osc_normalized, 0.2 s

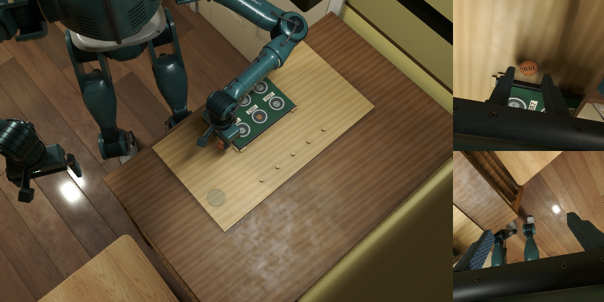R 509 -219 1095, 0 0 -100, 0 -100 0, 110. L 411 213 851, 1 1 -100, -91 -42 -1, 40. Base. Camera 981 52 2141, -38 12 -92, 27 96 1

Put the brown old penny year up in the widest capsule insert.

[0.000, 0.000, 0.000, 0.000, 0.000, 0.000, -1.00, 0.000, 0.001, -0.078, 0.000, 0.000, 0.000, 0.26, 0.000, 0.000, 0.000]
